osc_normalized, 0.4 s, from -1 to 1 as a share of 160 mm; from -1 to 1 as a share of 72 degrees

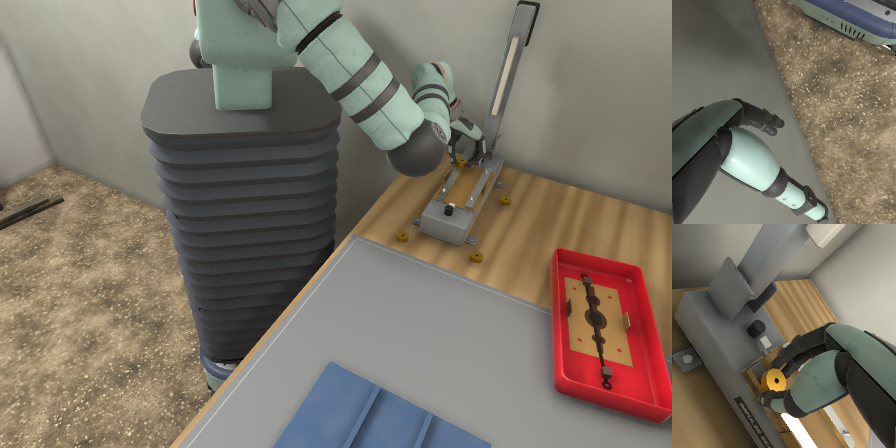R 451 -97 839, 1 -1 -100, 92 -39 1, 23, tips 12 21 105, 20 57 105, 6 57 105. L -103 383 500, -68 30 -67, -70 0 71, 81, tips 13 10 103, 18 -89 104, 3 -89 105. Base. Camera -2 -906 1366, 15 75 -64, 98 -17 3

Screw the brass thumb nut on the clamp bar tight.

[-0.004, -0.001, 0.000, -0.001, 0.000, 0.587, 0.32, 0.001, -0.006, 0.000, 0.000, 0.000, 0.000, 0.000, 0.000, 0.000, 0.000, -0.002, 0.001, 0.000, 0.000, 0.000, -1.00, 0.000, 0.000, 0.000, 0.000, 0.000, 0.000, 0.000, 0.000, 0.000, 0.000, 0.000, 0.000]
